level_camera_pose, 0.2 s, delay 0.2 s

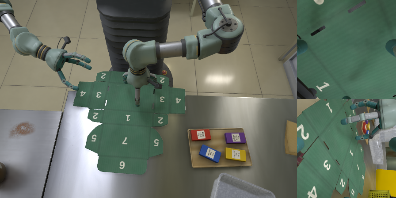R -250 694 470, 89 35 -30, -1 -64 -77, 129, tips 0 -72 146, 63 36 146, -63 36 146. L -23 745 420, 1 100 1, -7 1 -100, 121, tips 0 68 147, 59 -34 147, -60 -35 147. Base. Camera 789, 2 89 45, 100 -2 0
R437674367589535470499436423129t500500500i500500500m500500500 L494686355501600501493501400121t500500500i500500500m500500500 B500500500

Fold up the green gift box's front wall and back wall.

R438683372588532464497429430129 L490694356500600500494500400121
